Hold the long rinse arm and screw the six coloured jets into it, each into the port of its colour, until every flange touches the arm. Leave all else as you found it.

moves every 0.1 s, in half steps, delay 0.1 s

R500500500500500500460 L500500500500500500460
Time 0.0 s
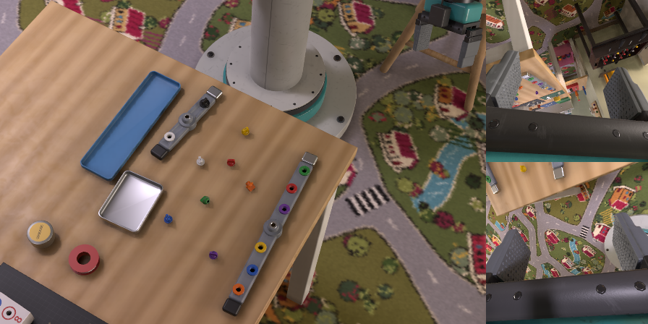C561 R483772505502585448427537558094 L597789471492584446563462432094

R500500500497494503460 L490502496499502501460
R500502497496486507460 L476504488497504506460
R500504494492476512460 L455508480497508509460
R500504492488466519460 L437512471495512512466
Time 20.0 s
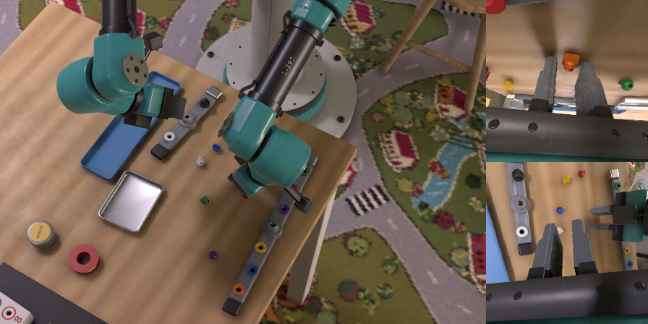C561 R473784438566571527573450453015 L503820422471591529428500430015

hold
hold
L500500500500500500495
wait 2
L500482500
L500464503499502501500
L502450507498518511500
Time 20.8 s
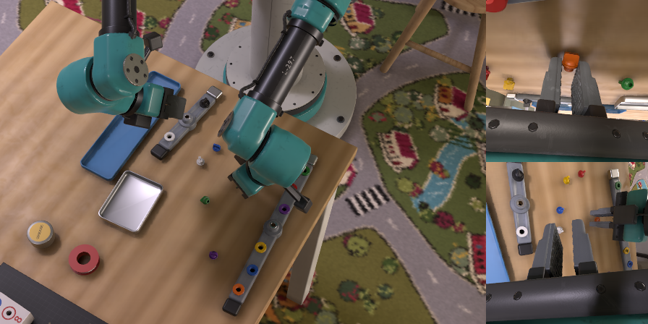C561 R473784439566571527573450453015 L503817422471591529428500430015

R503500500 L505450510495536523500
R515502498 L508462515488552536500
R531504496 L509478519485564546500
R551506493 L511486521479568552500
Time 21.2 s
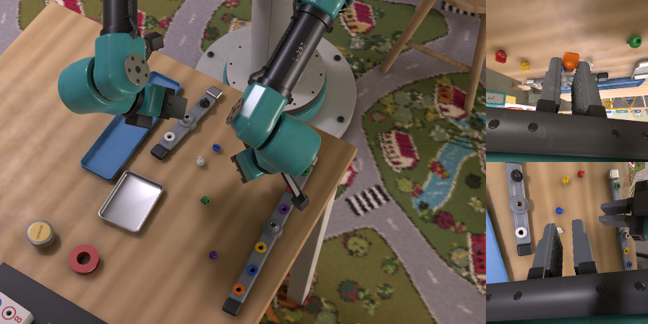C561 R475784438566571527573450453015 L504808425463586534412479457015

R562506492 L509488522475566553500
R575508490 L509486522471564555500
R579508489 L511486521469560556500
R572506490 L511486521465558558500
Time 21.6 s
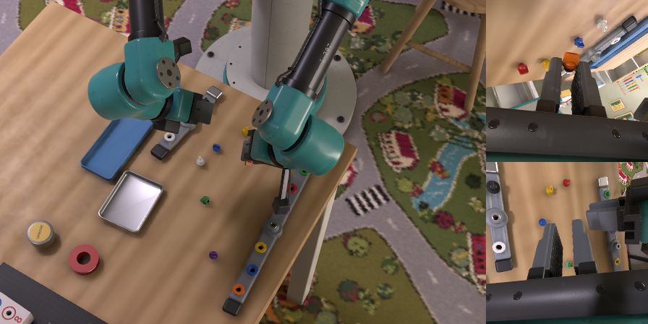C561 R490786436565571527573450453015 L506805429448575540420440508015

R559506492 L511484521461554559500
R545506493 L511484521457550561500
R532504495 L511486521455546562500
R515500498 L512486519454540558500
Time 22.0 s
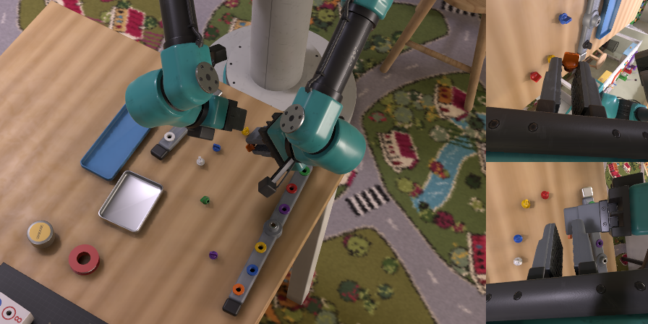C561 R502787434565571527573450453015 L508802434433560544465423553015

L512488517457534552500
L508488515459528547500
L508492512466520537500
L505492510474514528500
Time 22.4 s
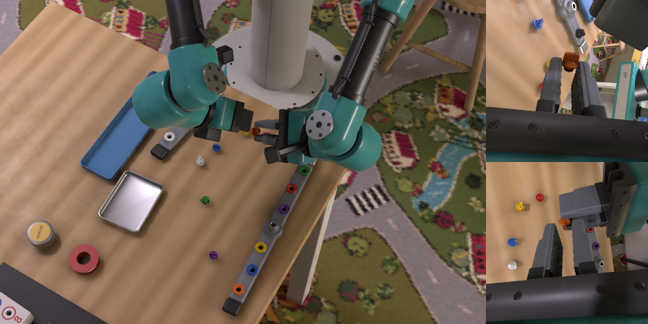C561 R503787434566571527573450453015 L510799437423546544508439579015

L504496507481510520500
L503498503490504510500
hold
hold
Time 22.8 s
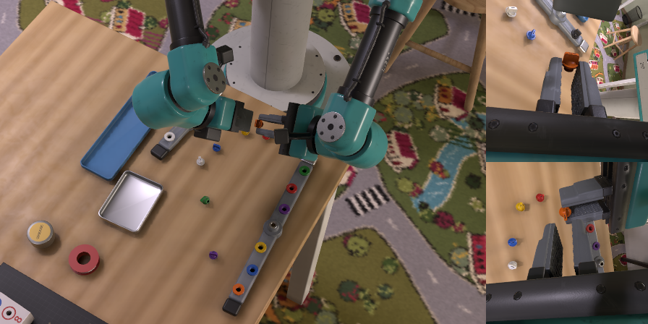C561 R503787434566571527573450453015 L511799439420542543520450584015

R507508504
R516518509
R522524512
R522526512
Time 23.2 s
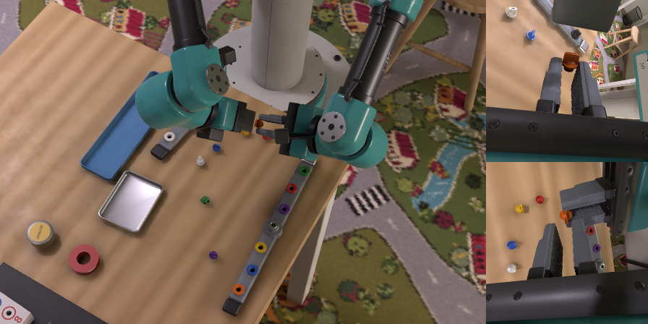C561 R505790435566571527573450453015 L511799439420542543520450584015

R520524511
R514518508
R507508504
R503502500
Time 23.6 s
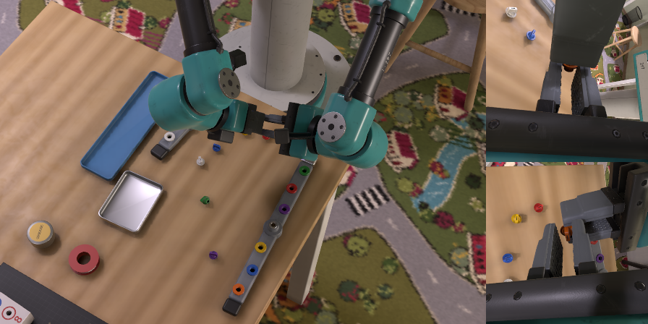C561 R509794438566571527573450453015 L511799439420542543520450584015

hold
R500500500500500500485
hold
hold
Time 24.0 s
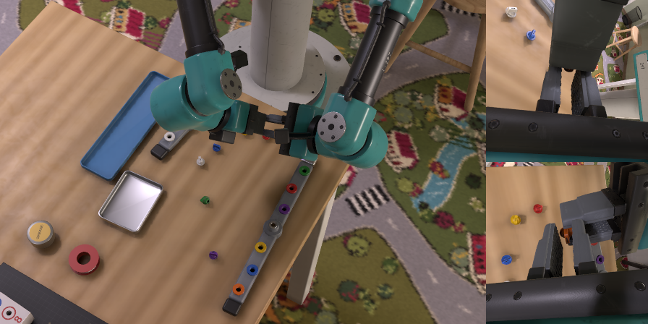C561 R509794437566571527573450453010 L511799439420542543520450584015

hold
hold
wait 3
L500500500500500500513
hold
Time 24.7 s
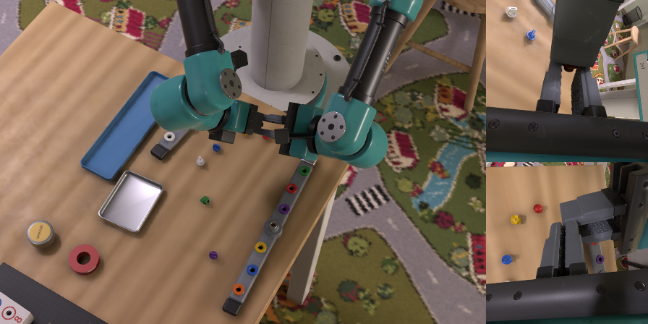C561 R509794437566571527573450453003 L511799439420542543519450584015

hold
hold
hold
hold
R490488496
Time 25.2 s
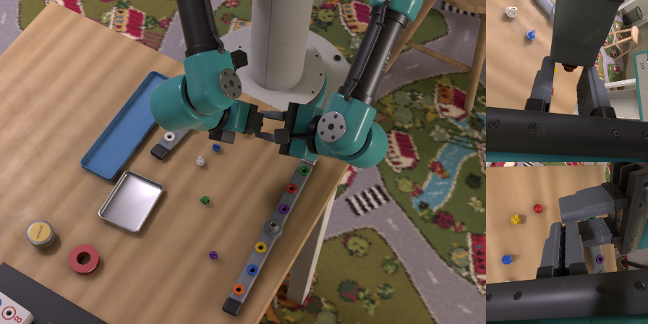C561 R509794437566571527573450453003 L511799439420542543519450584028

R478478491499500504500
R467478488491496516500
R464484488481492529500 L503500500
R466492490472486542500 L517500497
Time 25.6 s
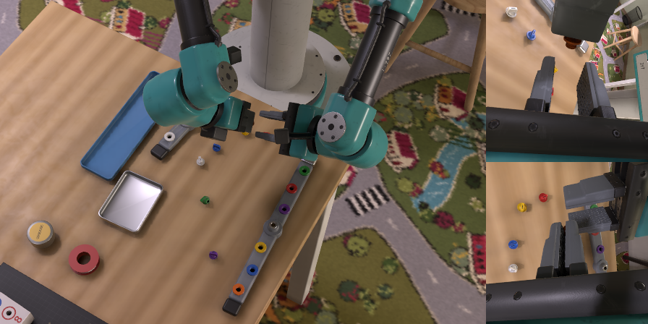C561 R503790435556579523580456459003 L511799439420542543519450584028

R469502493466482548500 L531500493500500497516
R470504494462476549500 L539504493504496479500
R471504492462470547500 L538508494506492459500
R471502492462466544500 L531512496505486442500
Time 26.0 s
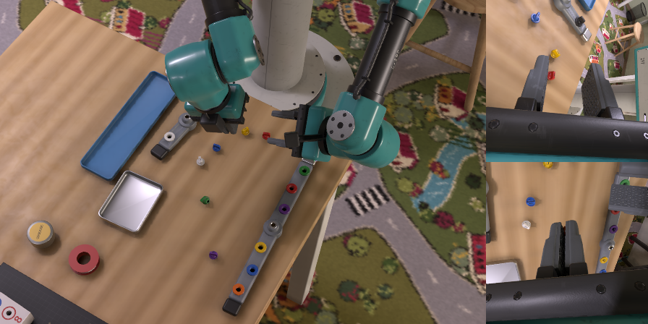C561 R496790434522597507596479483003 L519799437426553542509446584044

R470502491462462541500 L523516499502480431500
R471500492463458537500 L520514499498476429500
R476500491466456531500 L521512498493474431500
R476498491467454527500 L521512498486474435500
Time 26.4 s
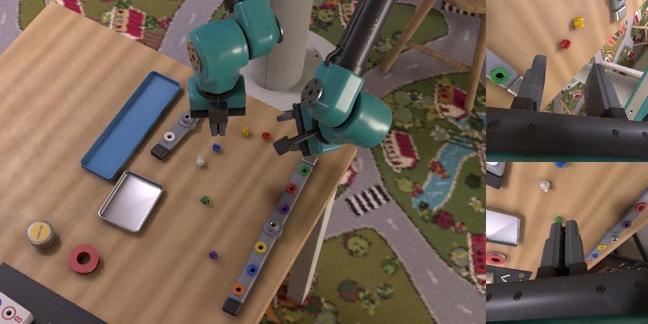C561 R489790432495598479598509520003 L524803437460587529463456582044

R476500491470452521500 L520512496482474443500
R480500492472454515500 L520510496478474450500
R483498495476456511500 L517508497473474456500
R487500496480462506500 L517508497470476464500
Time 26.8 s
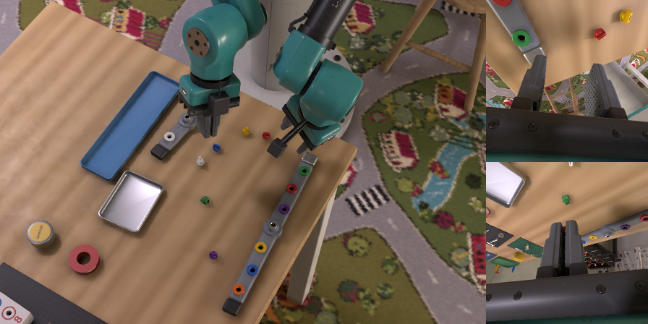C561 R485790430494592461586524545003 L528805436486599510439483578044

R487500496485470505500 L517506497468478473500
R491500497489478503500 L517506497468480481500
R493498499492484500500 L514504497469480490500
L514506497472482498500
